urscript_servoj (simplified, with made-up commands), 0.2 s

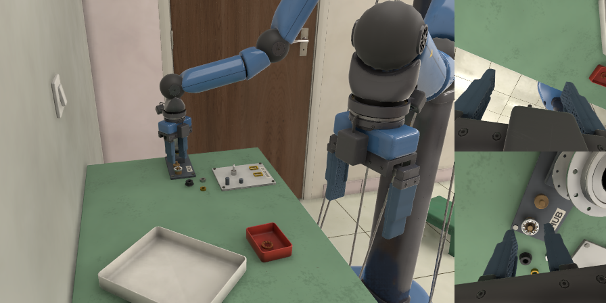R joints 14 23 55 0 -79 -123, 547 -331 66, 0 0 -100, -94 -33 0, 38. L joints 25 40 73 0 -114 -25, 596 456 327, 0 0 -100, 0 -100 0, 94. Torso joints 845. Base. Camera 988 793 631, -44 -80 -42, -88 48 0
right: servoj([0.2415, 0.4083, 0.9581, 0.0000, -1.3707, -2.1482])
right: rq_move(152)
left: servoj([0.4364, 0.7060, 1.2775, -0.0004, -1.9832, -0.4367])
left: rq_move(0)
set_torso([0.845])
set_base([0.000, 0.000, 0.0000])

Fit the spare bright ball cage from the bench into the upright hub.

right: servoj([0.2397, 0.4081, 0.9573, -0.0015, -1.3689, -2.1486])
left: servoj([0.4355, 0.7064, 1.2770, -0.0010, -1.9832, -0.4360])
set_base([0.000, 0.000, -0.0001])
